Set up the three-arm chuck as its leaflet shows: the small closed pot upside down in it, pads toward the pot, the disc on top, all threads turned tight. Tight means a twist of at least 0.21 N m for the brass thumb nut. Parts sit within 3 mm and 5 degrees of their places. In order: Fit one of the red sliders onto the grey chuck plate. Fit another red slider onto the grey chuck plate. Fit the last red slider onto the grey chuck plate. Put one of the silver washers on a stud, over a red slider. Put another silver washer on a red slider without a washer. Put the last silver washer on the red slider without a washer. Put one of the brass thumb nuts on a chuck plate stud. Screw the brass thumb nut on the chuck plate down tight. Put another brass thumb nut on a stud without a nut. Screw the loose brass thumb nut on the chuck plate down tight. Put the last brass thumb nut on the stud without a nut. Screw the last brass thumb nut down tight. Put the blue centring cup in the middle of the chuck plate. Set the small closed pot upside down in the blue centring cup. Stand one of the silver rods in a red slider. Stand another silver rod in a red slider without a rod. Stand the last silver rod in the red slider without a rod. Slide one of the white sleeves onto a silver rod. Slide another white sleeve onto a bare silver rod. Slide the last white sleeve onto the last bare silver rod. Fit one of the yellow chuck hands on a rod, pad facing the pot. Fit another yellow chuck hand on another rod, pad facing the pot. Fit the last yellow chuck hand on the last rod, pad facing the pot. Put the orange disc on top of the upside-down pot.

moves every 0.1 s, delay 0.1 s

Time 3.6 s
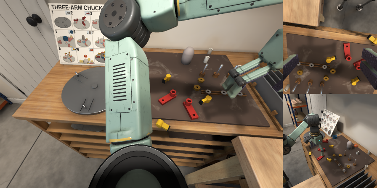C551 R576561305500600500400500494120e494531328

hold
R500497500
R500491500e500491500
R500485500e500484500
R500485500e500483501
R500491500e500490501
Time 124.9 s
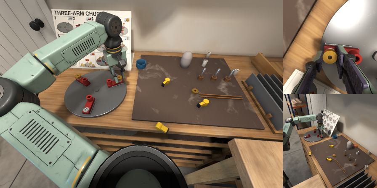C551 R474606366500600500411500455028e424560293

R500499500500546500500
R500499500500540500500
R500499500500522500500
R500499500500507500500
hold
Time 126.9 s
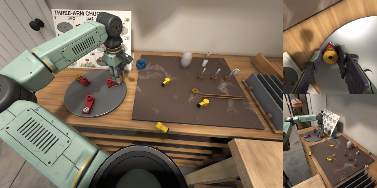C551 R474607367499600500460500408036e425556292

R500500500500447500500
R500500500501446500500
R499500500501446500500
R499501500500445499500
R499500500500445499500e502490497
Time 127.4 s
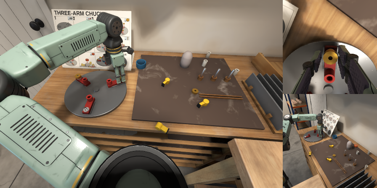C551 R474607367500600500566500425036e426548290

R500500499500447500500e500499499
R500500499500447500500
R500501500500447500500e500502501
R500500500500446500500e499503501
R500501500500445500500
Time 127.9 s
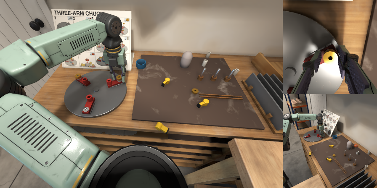C551 R474607367500600500600500505036e427547290

R500501500500446500500e499501499
R500500500500446500500e499503500
R500501500500446500500e500501500
R500500500500445500500e499502500
R501500500500447500500
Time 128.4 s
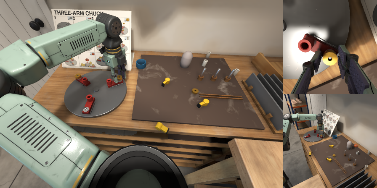C551 R474607367500600500548500588036e427547290

R500500500500446500500e500500500
R500500500500449500500e499504500
R500501500500454500500
R500500500500467500484
R501500500500485500500
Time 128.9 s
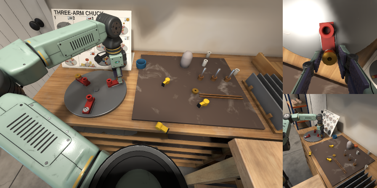C551 R474607367500600500459500591036e427546289

hold
hold
hold
hold
R499500501500500500490
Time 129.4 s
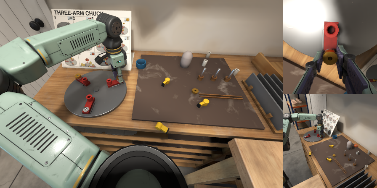C551 R474607366500600500452500588027e427545289

hold
R500500501500509500500
R500500501500526500500
R499500501500540500500
R499500501500549500500e495517503
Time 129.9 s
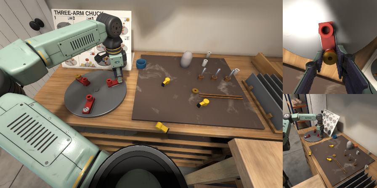C551 R474607366500600500476500597027e427546290

R499500501500554500500
R499500501500555500500
R499500501500555500500
R499500501500556500500
R499500501500555500500
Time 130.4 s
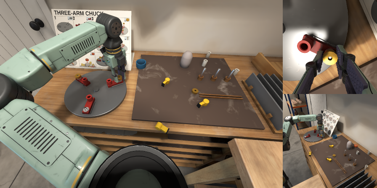C551 R474607366500600500569500572027e425554291

R500500501500555500500
R500500501500555500500
R500500501500555500500
R500500501500555500500
R500500501500554500500e500499500
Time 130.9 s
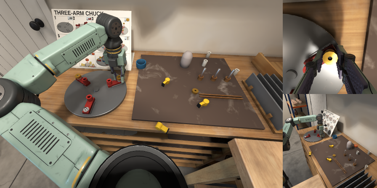C551 R474607366500600500598500478027e424560293

R500500501500555500500
R500500501500554500500
R500500501500554500500e500506502
R500500501500555500500e501493499
R500500501500556500500
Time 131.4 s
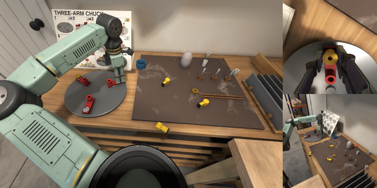C551 R474608367500600500532500405027e424562293

R500500501500555500500
R500500501500555500500
R500500501500554500500e500494498
R500500500500555500500e500491497
R500500500500554500500
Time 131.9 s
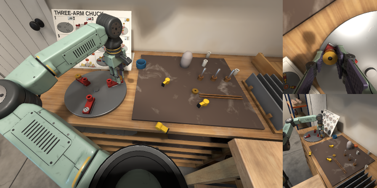C551 R474608367500600500435500424027e424561293

R500500500500554500500
R500500500501555500500
R500500500500552500500
R500500500500545500500
R500500500500533500500
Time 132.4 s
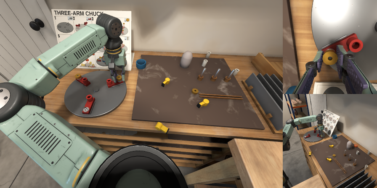C551 R474608367500600500401500512027e424564294

R500500501500516500500
hold
hold
R500500500501500500510
R500500500501500500509
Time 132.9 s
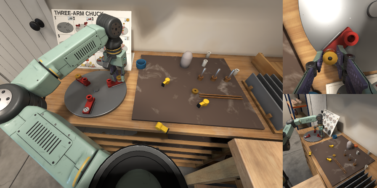C551 R474608367500600500406500534028e424566294

hold
hold
R500501500499497500500
R500500500500483500500
R500500501500466500500e500489497
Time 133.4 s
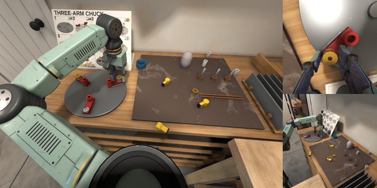C551 R474608367500600500404500529036e424566294

R500500500500455500500e502473494
R500500500500448500500
R500499500500446500500
R500499501500445499500
R500500500500446499500
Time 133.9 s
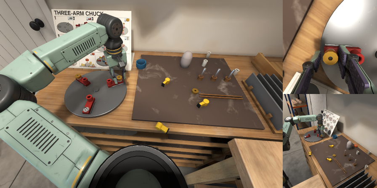C551 R474608367500600500418500443036e425556292

R500500500500446500500e501492498
R500500500500445500500
R499500500500445500500
R499500500500445500500
R500499500500445500500
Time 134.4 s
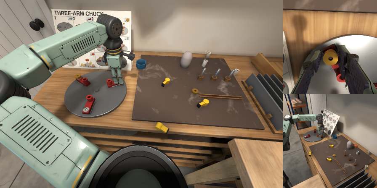C551 R474608367500600500516500401036e426549291

R500499500500445500500e503489497
R500500500500446500500e501496498
R499500500500446500500e498506500
R500500500500446500500e498504500
R500500500500446500500e500498499
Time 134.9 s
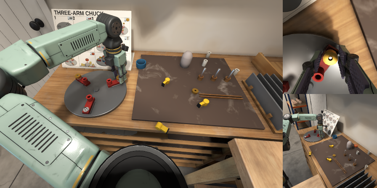C551 R474607367500600499589500454036e427547290

R500500499500446500500e499502500
R500500500500446500500
R500500500500446500500e500500500
R500499500500445500500e499503500
R500500500500446500500
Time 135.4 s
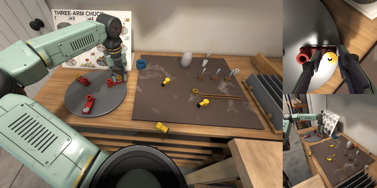C551 R474608367500600500585500552036e427547290

R500500500500446500500e500502501
R500500499500445500500e499503500
R500500500500445500500e500498499
R500499500500446500500e500501501
R501500500500452500500
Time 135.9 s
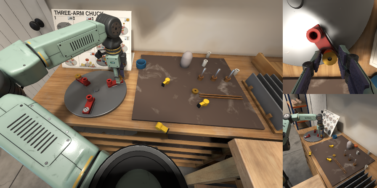C551 R474607367500600500500500600036e426547289

R501501500500459500483e502495499
R500500500500475500500
hold
hold
hold
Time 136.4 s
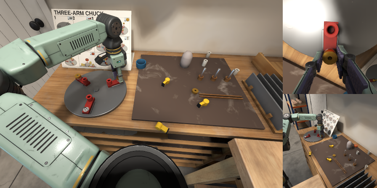C551 R474607367500600500452500588028e427546289

R500500500500500500500
hold
hold
R500500500500503500500
R500500500500517500500
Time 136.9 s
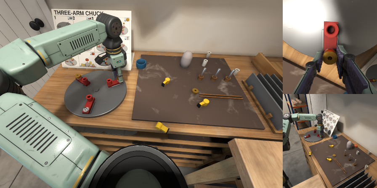C551 R474607367500600500453500588027e427546289

R500500500500533500500
R500500500500545500500
R499500500500551500500
R499500500500554500500
R499500501500554500500
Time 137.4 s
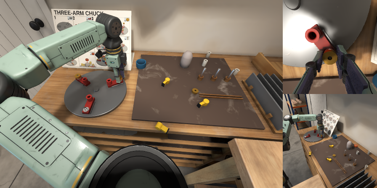C551 R474607366501600500524500597027e425550290

R499500501500555500500
R499500501500554500500e497515503
R499500501500555500500
R499500501500554501500
R500500501501555500500
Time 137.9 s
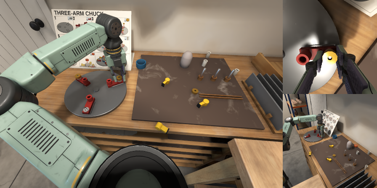C551 R474608366500600499596500529027e424558292

R500500502500555500500
R500500502500554501500e500502501
R500500502501554500500e500495498
R500500502501555500500
R500500502501555500500
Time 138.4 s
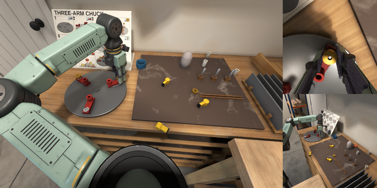C551 R474608367500600499574500433027e424560293

R500500502500554500500e500500500
R500500501500555500500e501493499
R501500501500555500500
R501500501500556500500
R501500501500556500500e500505502
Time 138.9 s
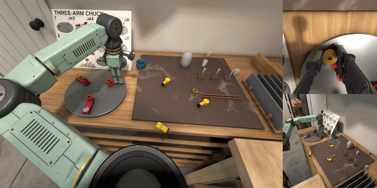C551 R474608367500600500482500402027e424560293

R501500501500555500500e500494498
R501500501500554500500
R501500501500555500500
R501500501500556500500
R501500500500554500500
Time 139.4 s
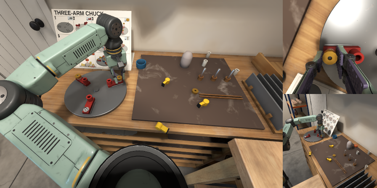C551 R474608367500600500406500465027e424562293

R500500500500550500500
R500500500500541500500
R500500500500524500500
R500500500500509500500
hold
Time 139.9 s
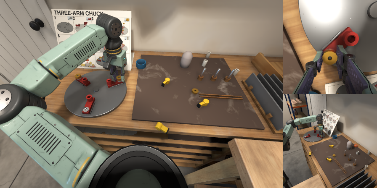C551 R474608367500600500406500533027e424566294

hold
R500500500500499500510
R500500500500499500508
R500500500500500500500
hold
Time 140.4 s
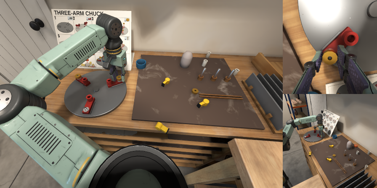C551 R474608367500600500406500533035e424566294

R500500500500497500500
R500500500500483500500
R500500500500467500500e501488498
R500500500500455500500e501474493
R500499500500449500500
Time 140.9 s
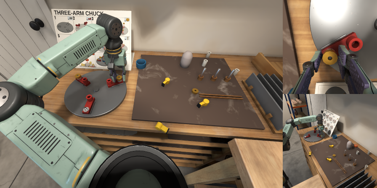C551 R474608367500600500400500500036e424563293

R500499500500446500500
R500500501500445499500
R500500501500445499500
R500500500500446500500
R500500500500445500500e502491498
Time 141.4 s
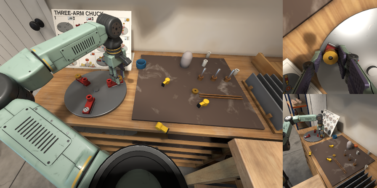C551 R474608367500600500448500415036e425554292

R500500500501446500500
R500500500500446500500
R500499499500446500500
R500499500500446500500e502491498
R499500500500445500500
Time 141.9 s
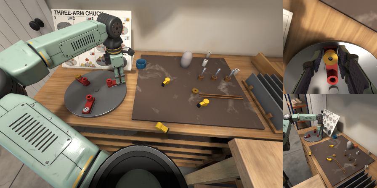C551 R474608367499600500546500411036e427547290

R500500500500446500500e498504500
R500500500500445500500e498505500
R500500500500445500500e500499499
R500499500500445500500e499502500
R500500500500446500500
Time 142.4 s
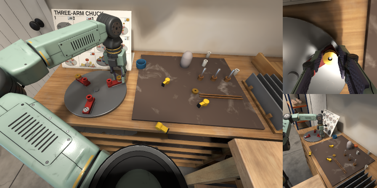C551 R474608367500600500600500503036e427547290

R500501500500445500500e499501499
R500499500500446500500e498504499
R500500500500446500500
R500500500500445500500e499501499
R500500499500446500500e499503500
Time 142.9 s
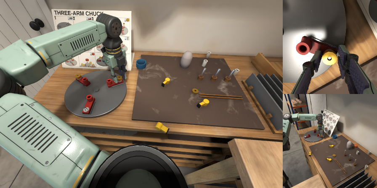C551 R474608367500600500549500587036e426547290

R500500500500445500500e500499499
R500499500500447500500e500502501
R501499500500451500500
R500501500500458500484
R500500500500476500500
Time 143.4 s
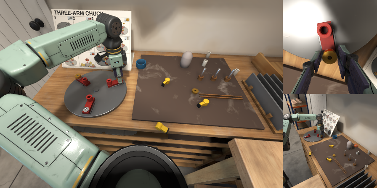C551 R474607367500600500458500591036e427545289

hold
R500500500500499500500
hold
hold
hold
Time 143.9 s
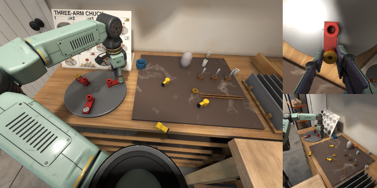C551 R474607366500600500452500588028e427545289

hold
R500500501500503500490e498505501
R500500501500517500500
R499500501500533500500
R499500501500546500500
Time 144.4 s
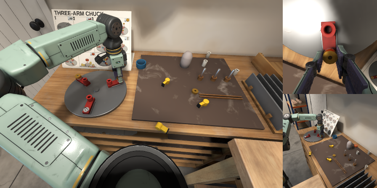C551 R474608366500600500476500597027e426548290

R499500501500552500500
R499500501500555500500
R499500501500556500500
R499500501500556500500
R499500502500555500500e498516504
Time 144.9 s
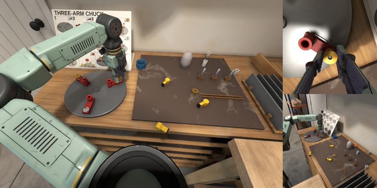C551 R474608366500600500561500579027e425553291

R500500502500555500500
R500500502500554500500
R500500502501555500500
R500500502501555500500
R500500502501556500500e500502501
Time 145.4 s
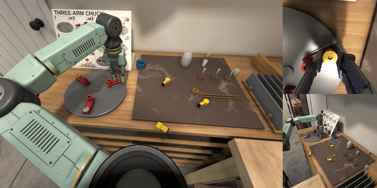C551 R474607366500600499600500490027e424560293

R501500502501556500500e500496499
R501500502501555500500
R501500502500555500500
R501500502500556500500e500500500
R501500501501556500500e500493497
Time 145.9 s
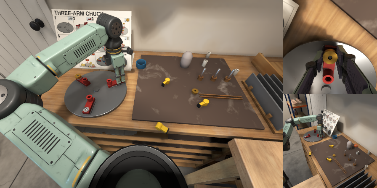C551 R474608367499600499542500409027e424562293

R501500501500555499500
R501500501500555500500
R501500501500555500500e500505502
R501500501500554500500e500494498
R501500500500555500500
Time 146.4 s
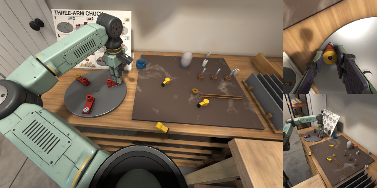C551 R474608367499600500444500417027e424562293

R501500500500555500500
R501500500500554500500
R501500500500553500500
R500500500500548500500
R500500500500542500500
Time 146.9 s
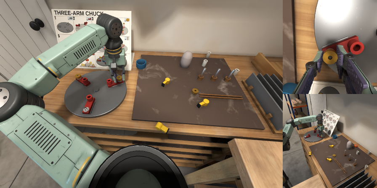C551 R474608367500600500400500504027e424564294

R500500500500524500500
hold
hold
R500500500500500500500
R500500500500500500510
R500500500500500500508
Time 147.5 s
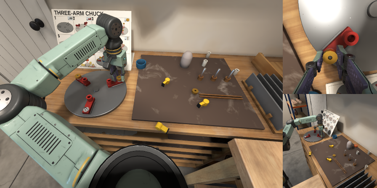C551 R474608367500600500406500533027e424566294

hold
hold
R500500500500497500500
R500500500500483500500
R500500500500468500500e500489497
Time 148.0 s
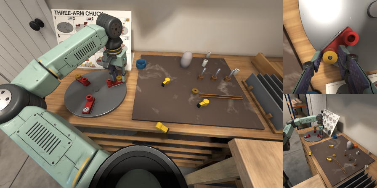C551 R474608367500600500404500529035e424565294

R500500500500456500500e502475495
R500500500500449500500
R500500500500448499500e502483496
R500500501500448499500
R500499500500446500500
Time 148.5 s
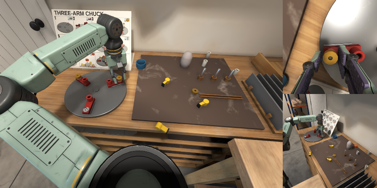C551 R474608367500600500411500454035e425557292

R500500500500446500500e501495499
R500500500500448500500
R500500501500447500500
R500500500501447500500
R500500499501448500500
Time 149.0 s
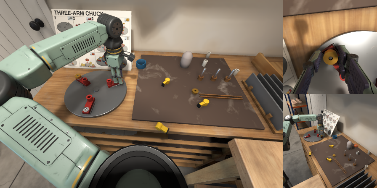C551 R474608367500600500492500400035e426551291

R499500500500448500500
R499500500500446499500e502494499
R500500500500447499500e498505500
R500500500500448500500e498507501
R500500500500448500500
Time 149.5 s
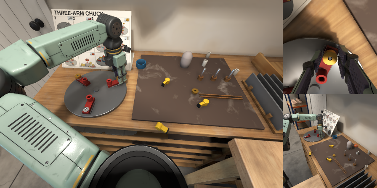C551 R474608367500600500585500448035e426548290

R500500499500447500500e500498499
R500499500500446500500e499502500
R500500500500446500500
R500500500500448500500e499502500
R500500500500446500500e499503500
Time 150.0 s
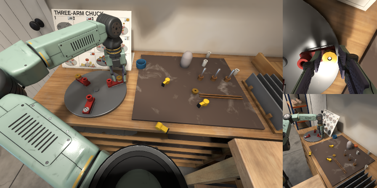C551 R474608367500600500594500534035e427547290

R500501500500446500500e500500500
R500500500500447500500e499502500
R500499500500448500500
R500500500500448500500e500500500
R500500500500453500500e498506501
